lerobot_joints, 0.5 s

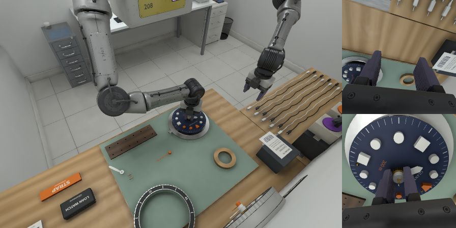R joints 38 19 -88 99 39 -84 -49, 325 -7 68, -1 1 -100, 76 65 0, 19. L joints 73 49 -105 107 70 -68 -22, 450 248 191, 0 1 -100, 100 9 0, 60. Torso joints 569. Base. Camera 736 -409 756, -52 37 -77, 56 83 2
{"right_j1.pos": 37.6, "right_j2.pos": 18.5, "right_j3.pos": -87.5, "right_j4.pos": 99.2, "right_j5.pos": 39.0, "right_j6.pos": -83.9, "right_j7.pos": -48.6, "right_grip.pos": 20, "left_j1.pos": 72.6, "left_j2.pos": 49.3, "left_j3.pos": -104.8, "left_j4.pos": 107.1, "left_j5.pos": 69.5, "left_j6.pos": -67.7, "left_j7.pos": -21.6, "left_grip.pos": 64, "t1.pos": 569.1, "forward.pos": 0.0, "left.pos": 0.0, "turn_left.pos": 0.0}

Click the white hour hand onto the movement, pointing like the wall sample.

{"right_j1.pos": 38.0, "right_j2.pos": 18.8, "right_j3.pos": -87.3, "right_j4.pos": 100.4, "right_j5.pos": 39.5, "right_j6.pos": -84.9, "right_j7.pos": -48.3, "right_grip.pos": 36, "left_j1.pos": 72.6, "left_j2.pos": 49.3, "left_j3.pos": -104.8, "left_j4.pos": 107.1, "left_j5.pos": 69.5, "left_j6.pos": -67.7, "left_j7.pos": -21.6, "left_grip.pos": 64, "t1.pos": 569.1, "forward.pos": 0.0, "left.pos": 0.0, "turn_left.pos": 0.0}
